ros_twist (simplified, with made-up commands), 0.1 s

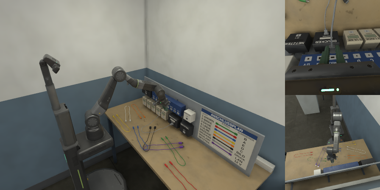R 677 -221 227, 37 2 -93, -1 100 1, 16. Base. Camera -244 -1195 1053, 50 74 -45, 82 -57 -3

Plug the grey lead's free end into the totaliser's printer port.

twist: {linear: {x: 0.054, y: -0.007, z: -0.039}, angular: {x: 0.00, y: 0.00, z: 0.00}}
gripper: {position: 0.000}
cmd_vel: {linear: {x: 0.000, y: 0.000}, angular: {z: 0.00}}
